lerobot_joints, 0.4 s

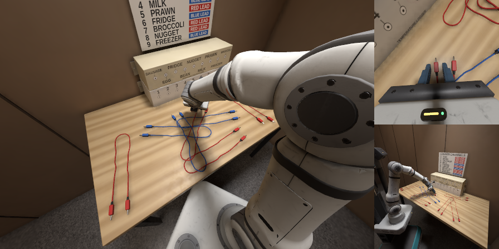R joints -50 11 119 -47 31 79, 454 342 26, 56 9 -82, 14 -99 -1, 29. Torso joints 286. Base. Head 26 52. Camera -8 183 491, 56 27 -78, 43 -90 0
{"j1.pos": -50.2, "j2.pos": 11.0, "j3.pos": 119.4, "j4.pos": -47.1, "j5.pos": 30.9, "j6.pos": 79.3, "grip.pos": 26, "t1.pos": 285.9, "forward.pos": 0.0, "left.pos": 0.0, "turn_left.pos": 0.0, "pan.pos": 25.8, "tilt.pos": 51.7}

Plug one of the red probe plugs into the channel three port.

{"j1.pos": -50.2, "j2.pos": 11.9, "j3.pos": 120.0, "j4.pos": -48.9, "j5.pos": 29.9, "j6.pos": 81.5, "grip.pos": 0, "t1.pos": 285.9, "forward.pos": 0.0, "left.pos": 0.0, "turn_left.pos": 0.0, "pan.pos": 25.7, "tilt.pos": 51.7}
